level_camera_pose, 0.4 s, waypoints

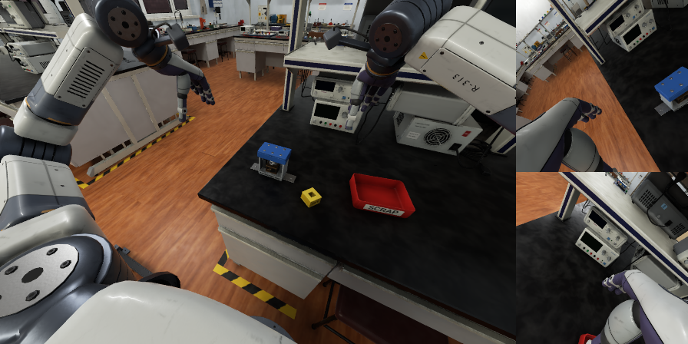R 250 213 436, 0 100 0, 44 0 90, 96, tips 15 -12 123, 21 106 124, 4 106 125, -13 107 122, -28 104 102. L -168 206 465, 0 100 0, -44 0 -90, 96, tips 15 12 123, 21 -106 124, 4 -106 125, -13 -107 122, -28 -104 102. Base. Camera 449, 0 70 72, 100 0 0
R562553359500600500544500590096t500500500i500500500m500500500r500500500l500500500 L458551366500600500456500410096t500500500i500500500m500500500r500500500l500500500 B500500500

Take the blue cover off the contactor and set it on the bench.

L457552367500600500456500410096 B500580500
